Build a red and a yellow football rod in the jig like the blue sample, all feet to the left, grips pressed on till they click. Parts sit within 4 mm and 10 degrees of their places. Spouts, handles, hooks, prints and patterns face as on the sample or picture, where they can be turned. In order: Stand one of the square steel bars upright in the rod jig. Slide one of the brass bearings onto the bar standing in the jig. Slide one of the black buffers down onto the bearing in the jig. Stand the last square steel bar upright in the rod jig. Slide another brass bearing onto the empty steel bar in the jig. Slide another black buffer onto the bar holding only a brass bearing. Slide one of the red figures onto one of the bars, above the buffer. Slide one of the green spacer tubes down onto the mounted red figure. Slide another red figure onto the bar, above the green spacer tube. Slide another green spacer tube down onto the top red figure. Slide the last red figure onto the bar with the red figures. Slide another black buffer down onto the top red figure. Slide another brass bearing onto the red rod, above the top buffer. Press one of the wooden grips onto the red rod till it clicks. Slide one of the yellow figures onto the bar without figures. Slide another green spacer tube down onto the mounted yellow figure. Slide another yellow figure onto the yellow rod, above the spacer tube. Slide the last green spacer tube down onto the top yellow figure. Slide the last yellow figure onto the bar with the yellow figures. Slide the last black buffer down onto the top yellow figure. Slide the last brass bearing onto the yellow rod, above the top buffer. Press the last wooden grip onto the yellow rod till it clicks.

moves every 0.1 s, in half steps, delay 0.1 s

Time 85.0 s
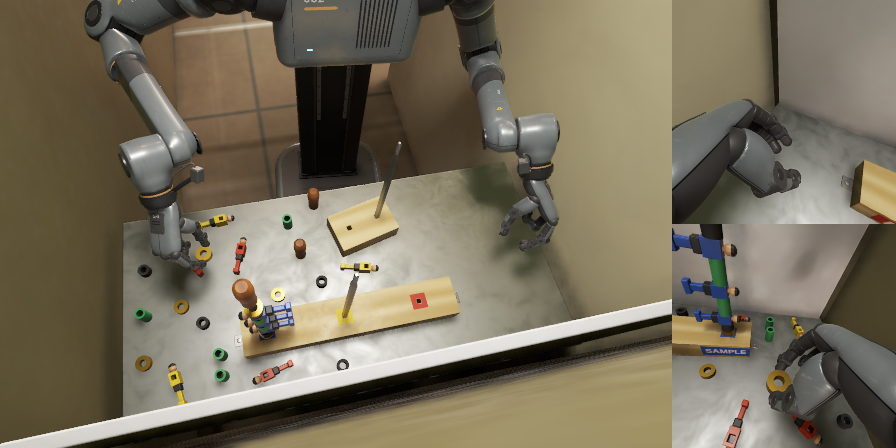C565 R443700322538593498477507403014t516525623i525566625m506545564r487542557e394658431 L607702334460582459417487555033t517478624i526429625m506428625r487460567e600686454

R577436467500510500500
R578434470500512500500
R576434473500512500500e517500404
R576432473500512500500e524500402
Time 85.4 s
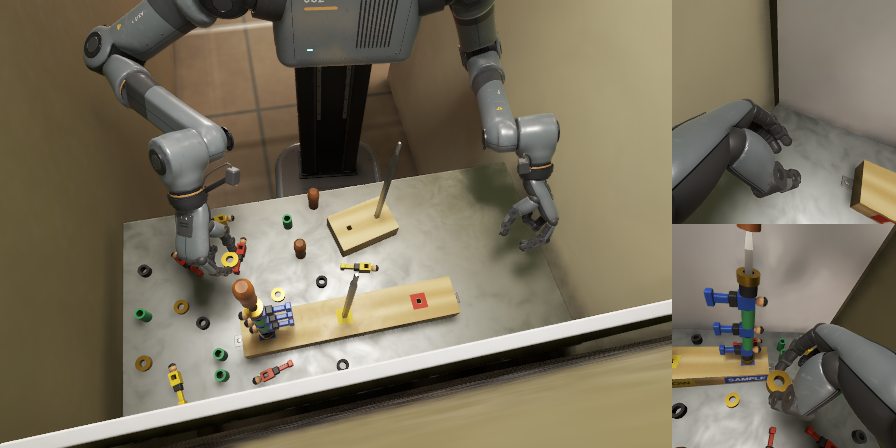C565 R460686315536593495470507405014t516525623i525566625m506545563r487542557e396662413 L607702334461582459417487555033t517478624i526429625m506428625r487460567e600686454

R576430475501510498500e536502400
R576428475499510497500e542500400
R573428476499510497500
R571428476499510497500
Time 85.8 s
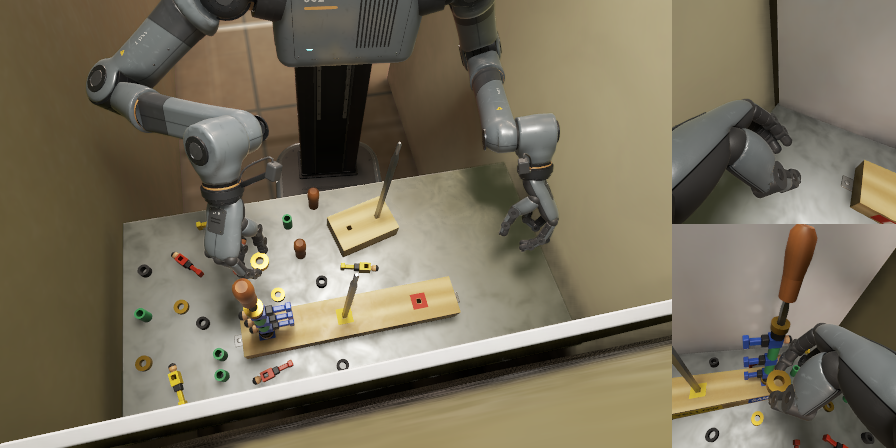C565 R476672310537593492462507408014t516525623i525566625m506545563r487542557e404662391 L607702334461582459417487555033t517478624i526429625m506428625r487460567e600686454

R574428475500508496500
R574428475500508496500
R576428475499508497500
R575432477499508497500e561450423
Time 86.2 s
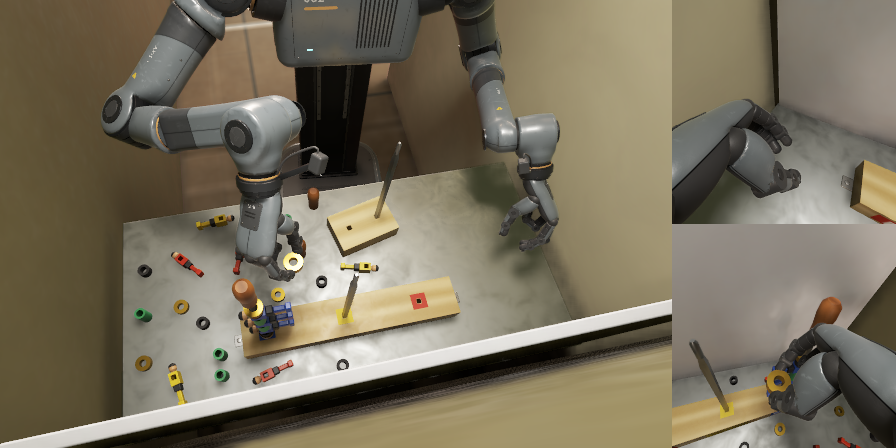C565 R492656304538592489455508411014t516525623i525566625m506545563r487542557e417658371 L607702334461582459417487555033t517478624i526429625m506428625r487460567e600686454

R566448478499508497500e538434440
R550464481499506497500e523436457
R528480489e510462478
Re500484494
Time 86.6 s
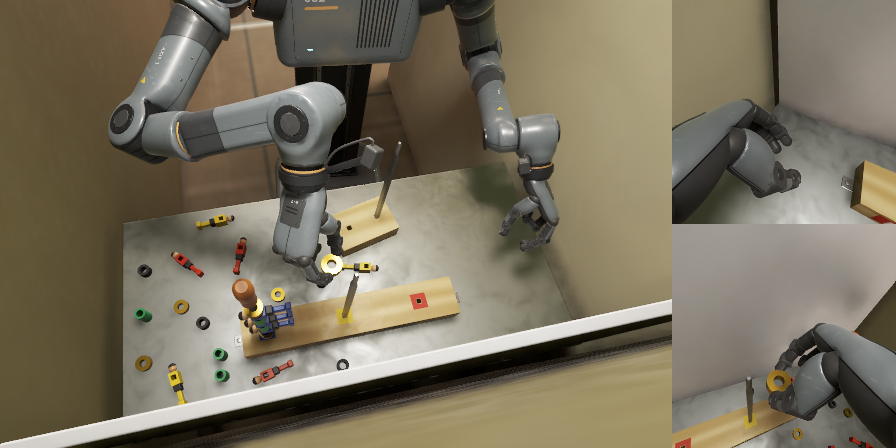C565 R506645300539591487451508413014t516525623i525566625m506545563r487542557e427646358 L607702334460582459417487555033t517478624i526429625m506428625r487460567e600686454

hold
hold
R524502494
R545502487
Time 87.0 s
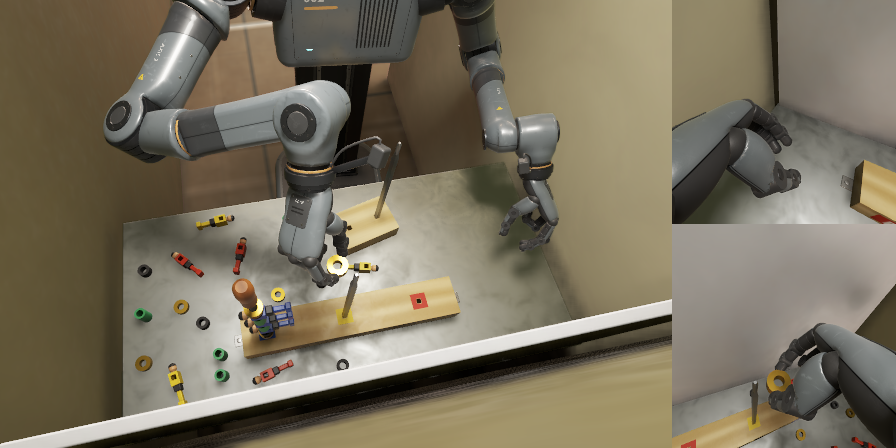C565 R507644299539591487451509414014t516525623i525566625m506545563r487542557e427644357 L607702334460582459417487555033t517478624i526429625m506428625r487460567e600686454

R539504487
R520504493
R505510498
R499516502
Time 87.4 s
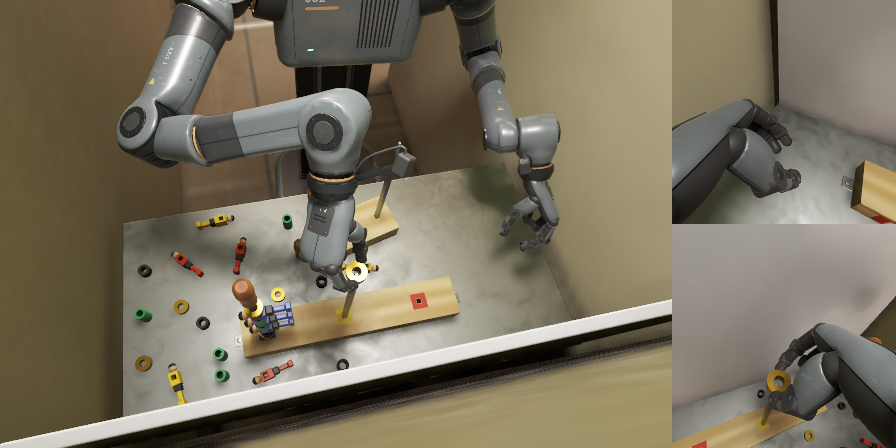C565 R514645297539591487451509413014t516525623i525566625m506545563r487542557e433644354 L607702334460582459417487555033t517478624i526429625m506428625r487460567e600686454

R499528502
R500538500
R500558500
R500574500
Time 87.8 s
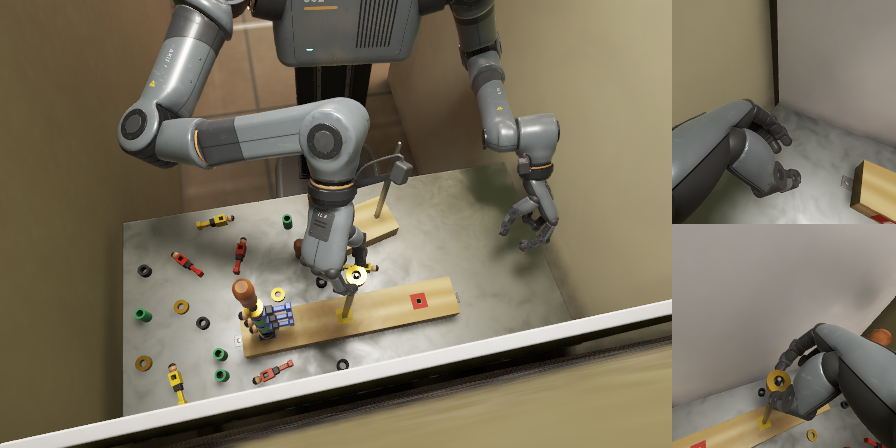C565 R514651297539591487451509413014t516525623i525566625m506545563r487542557e432647355 L607702334460582459417487555033t517478624i526429625m506428625r487460567e600686454

R498592499e483532523
R498602499t503512497i499488496r500501499e484534526
R499608502t502507498i499492498e487536527
R501608503t502506499i499494499e492536527
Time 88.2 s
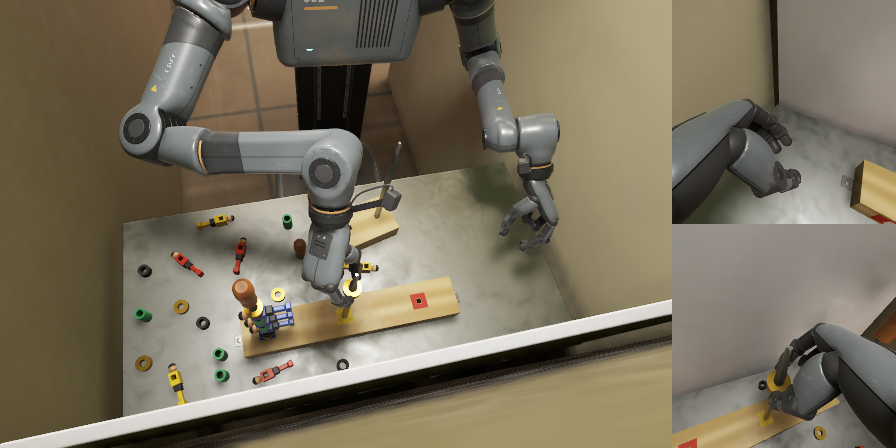C565 R514670297539591487450509414014t516525623i525566625m506545563r487542557e429654360 L607702334460582459417487555033t517478624i526429625m506428625r487460567e600686454

R500608500t502507498e495536526
R502608501i499493498e500534523
R499608502t501509498i499491497e502534522
R499606502t501510498i499489497e504532523
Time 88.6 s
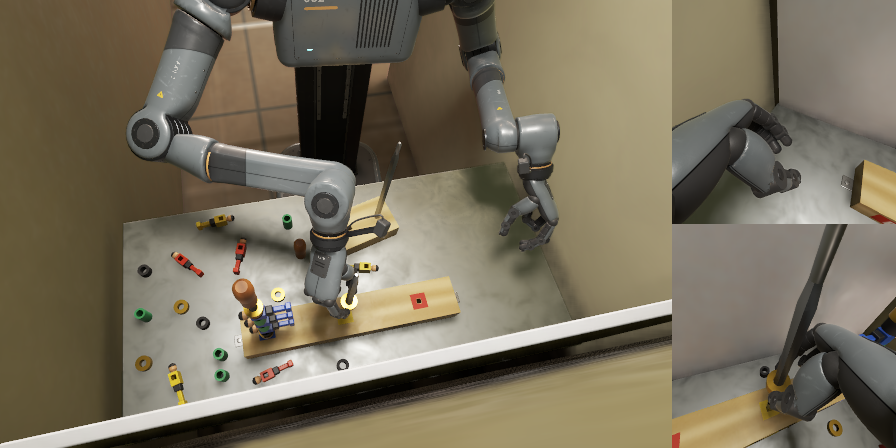C565 R515693297539591487451509414015t517525623i525567625m506545563r486543556e428661366 L607702334460582459417487555033t517478624i526429625m506428625r487460567e600686454

R499606502t501512498i499488497e509532521
R500600500t502514497i499487496e512530519
R500574500t503515496i499486495e512522513
R500540500
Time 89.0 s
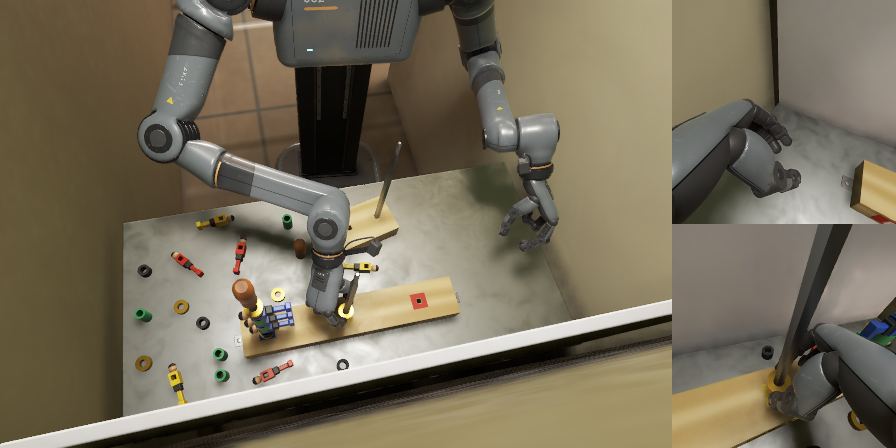C565 R515716297539591487450509414014t516525623i525566625m506545563r486543556e429668370 L607702334460582459417487555033t517478624i526429625m506428625r487460567e600686454

R499516502
Rt502510498i499490497
Rt502506499i500494499
hold
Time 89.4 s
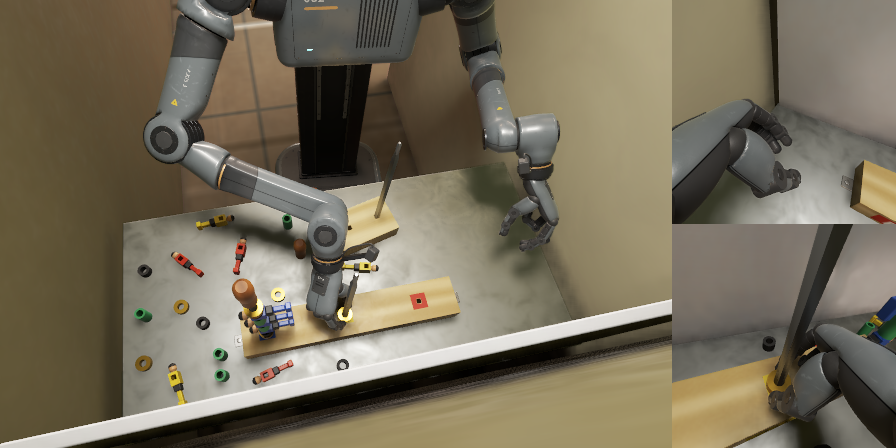C565 R515722297539591487450509414014t517525623i525566625m506545563r486543556e430670371 L607702334460582459417487555033t517478624i526429625m506428625r487460567e600686454

Rr500500501
Rt501506499m500500501
Li500499500
Lt500504501i501495501m500504498
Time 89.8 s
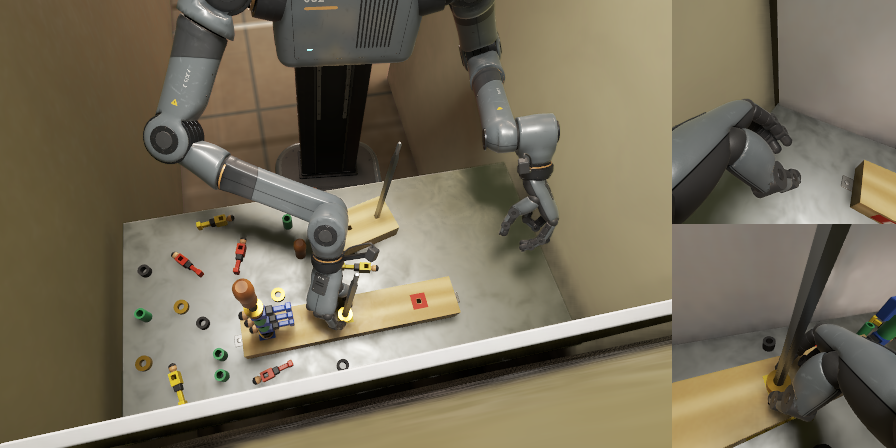C565 R515722297539591487450509414015t517525623i525567625m506545564r486543557e430670371 L607702334460582459417487555033t517478624i526429625m506428625r487460567e600686454

Lt500514502i502484502m500517487
Lt500526500i502475501m500526470
Lt500529498i502475499m500523461
Lt500522496i502481496m500511468
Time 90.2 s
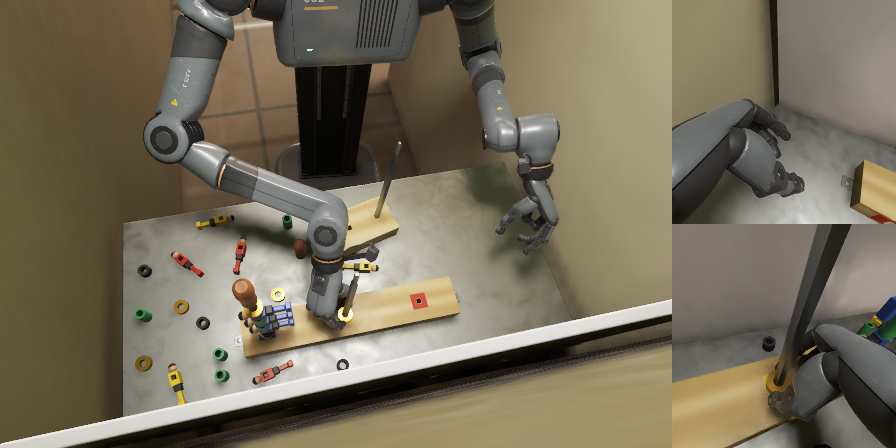C565 R515722297539591487450509414015t517524623i525566625m506545564r486543557e430670371 L607702334460582459417487555045t517491625i527413627m506445611r487460567e600686454

Lt500512497m500502480
Lm500500491
Lm500500495
hold
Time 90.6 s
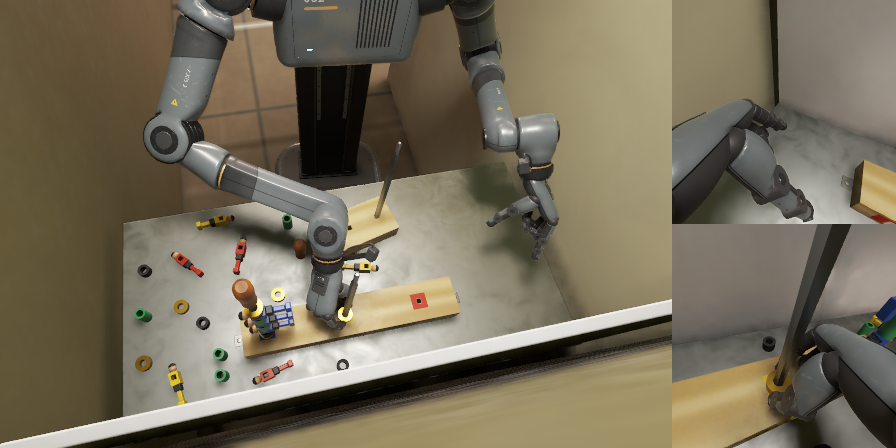C565 R515722297539591487450509414015t517524623i525566625m506545564r486543557e430670371 L607702334460582459417487555068t517512622i529399625m506456577r487460567e600686454

hold
hold
R500500500t501504499i500496499 L475506482503510497500t500489502i500502500
R500502500t500501500i500499500 L450512464507520492500t500484502i499507500
Rt500499500i500501500 L434516449511526489500t500483502i499509500
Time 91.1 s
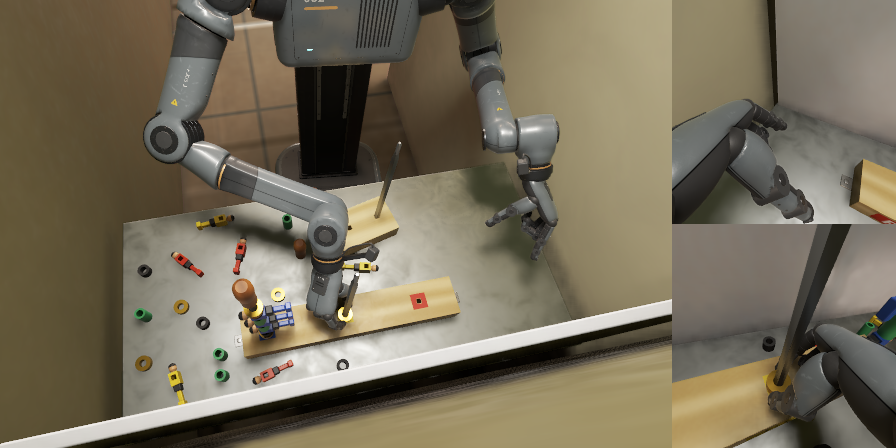C565 R515722297539591487450509414015t517524623i525566625m506545564r486543557e430670371 L605703333460583461419487557066t517511622i528400625m506456575r487460567e601686453

Rt500498500i500502500 L426516442511530487500t500487500i499508499
R500500500t500498500i500502500 L423516439510532485500t500488500i499507499
R497498501t500497500i500503500 L425514439510532485500t500494500i499510500
R489490502t500494500i501509500m500499503r500499502 L430514443508530484500i500500499
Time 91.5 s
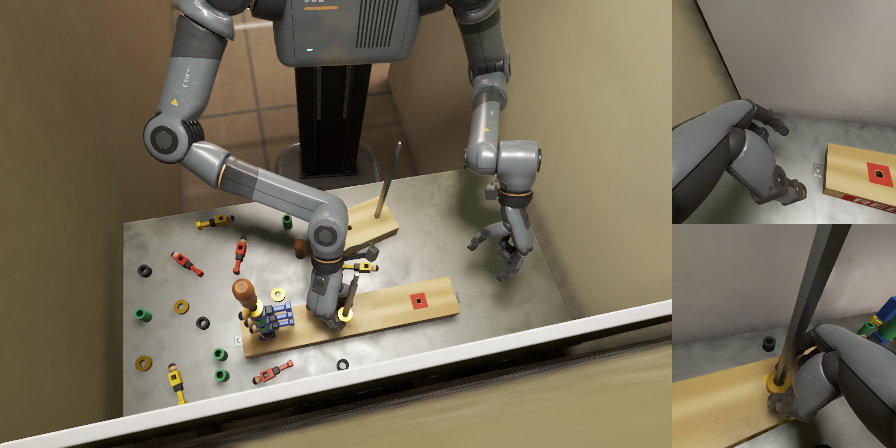C565 R515722297539591487450509414018t517522623i525568625m506545564r486543557e430670371 L589706321461589476432490572042t517492624i527411625m506456575r487460567e604687437

R480478507t500489500i501513500m500500505r500499505 L431512446507530481500t501493500i500504500m500500499r500500499
R477454515501498503500m500499507r500499505 L434510447507530481500t500500499i500501500m500500499r500499500
R480432520501494503500m500500506r500499505e464472499 L438508449506532483500t500499500i499505500m500500501r500500501
R479414522501490503500m500500505r500499505e458462497 L441508452505532482500i500505500m500500501r500500501
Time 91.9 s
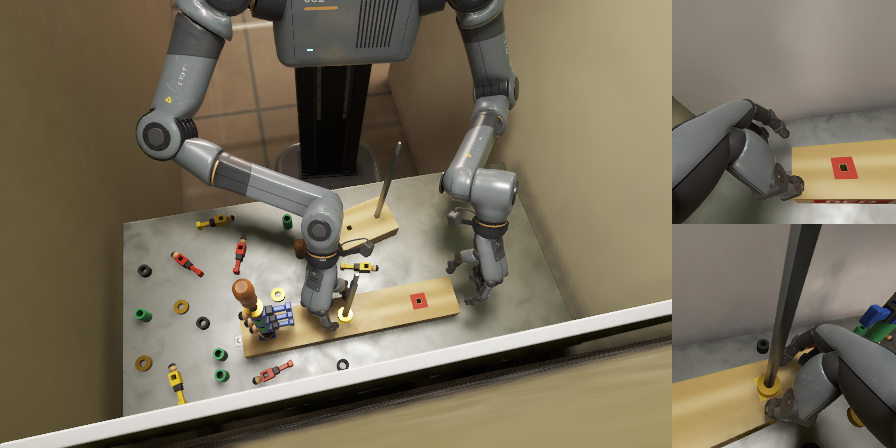C565 R511717298539591487451509413032t517513623i527580625m506544569r487542561e426668372 L575709309470595491449492586033t517486624i527416625m506456574r487460566e604686419

R478402524501488503500i500501500m500500503r500499504e456458498 L445508453503530482500t500494500i499507500m500500499r500500499
R478396524501488503500m500500502e460458498 L448508457501530481500t500499500i500502500m500500499r500500499
R476398523501490503500e465456497 L451508460500532483500t500495499i499506499
R476398523502490501500e467454498 L454508463500532483500t500503500i500499500m500500501r500500501
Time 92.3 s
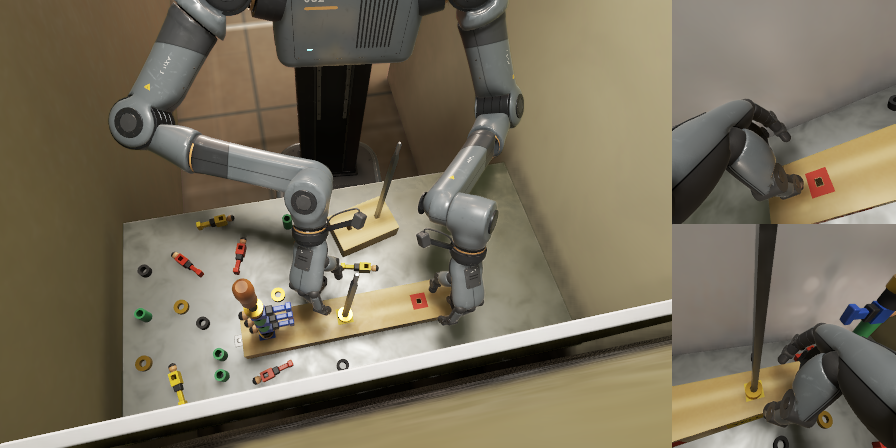C565 R506696304538592490458508410036t516511623i527582625m506544574r487541566e417660372 L563712299482598499470495595029t517484624i526422625m506456574r487460566e602682404

R477398521502488501500e468452499 L455508466499532485500i500498500
R474398518501488503500 L456508468497534486500
R470398516501488503500 L459508472497534486500
R469398514502490501500 L461510474497532486500
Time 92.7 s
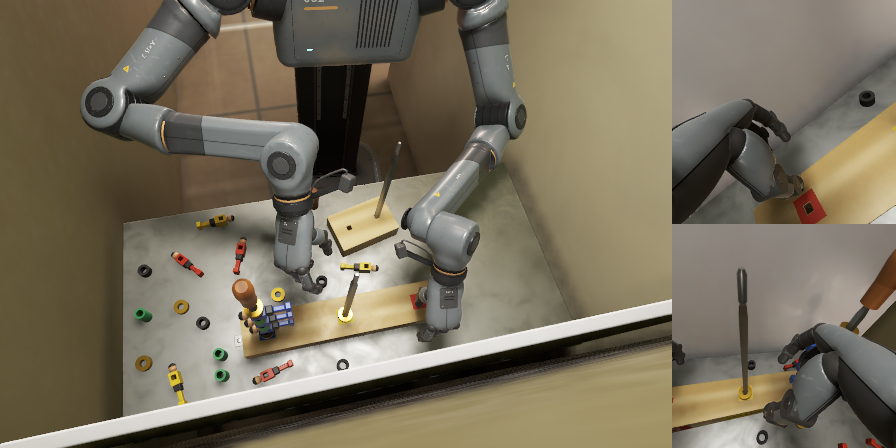C565 R501675308538592493465508407036t516511623i527582625m506544575r487541566e410650372 L554713292495600502494498600031t517486624i526421625m506456575r487460567e599678394

R465400512500490500500 L462510475494532487500
R459402508500490500500 L464510478494534487500
R452404501500490500500e470448516 L465508480493534489500
R445410494501490498500 L466508483493534489500
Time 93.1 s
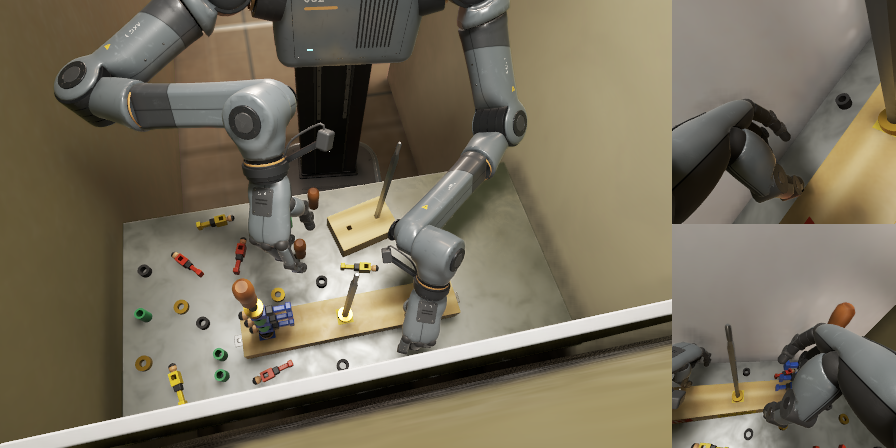C565 R493653311538592496472507404036t516511623i527582625m506544575r487541566e404640374 L546716286506600499519500598032t517487624i527421625m506456575r487460567e596674387

R437416485501492498500 L468510483492534488500
R426432474501494496500 L466508483491534490500
R417448464500494494500 L467508485491534490500
R410472455499496491500 L467508485491534490500
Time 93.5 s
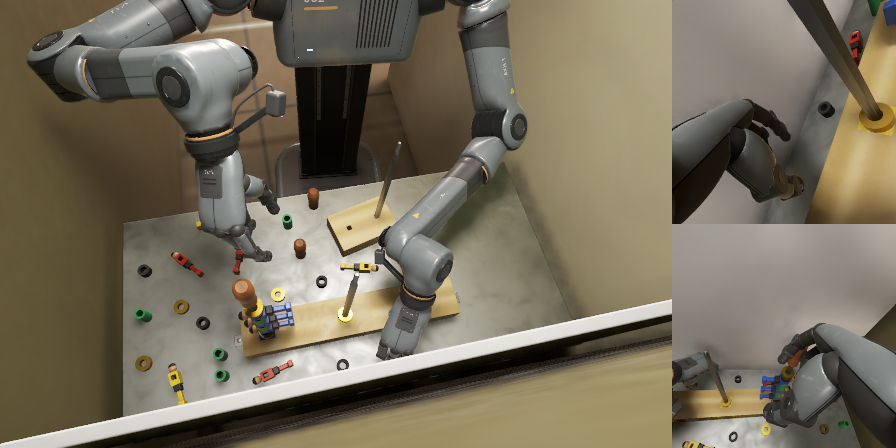C565 R480635308539592499478508403036t516511623i527582625m506544575r487541566e398632379 L539718282513599491544502590032t517487624i527421625m506456575r487460567e594672382

R408494448499496491500 L468508488491534490500
R414522446499494491500 L468508488488532491500e496484483
R420544446499492491500 L468508488486532492500
R430564452501490492500 L470508489486532492500
